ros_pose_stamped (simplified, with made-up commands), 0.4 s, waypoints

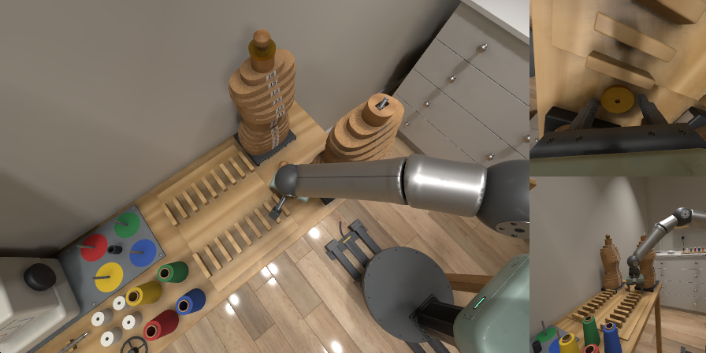R 635 259 9, 9 -18 -98, 89 45 0, 70. Base. Camera 505 450 756, 28 -19 -94, -61 -79 -2
pose: {position: {x: 0.6352, y: 0.2586, z: 0.0087}, orientation: {x: 0.521, y: 0.847, z: -0.054, w: 0.087}}
gripper: {position: 0.0697}
base: {forward: 0.0000, left: 0.0000, turn_left: 0.000}

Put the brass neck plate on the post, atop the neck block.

pose: {position: {x: 0.6347, y: 0.2595, z: 0.0098}, orientation: {x: 0.520, y: 0.847, z: -0.056, w: 0.090}}
gripper: {position: 0.0452}
base: {forward: 0.0001, left: 0.0000, turn_left: 0.000}
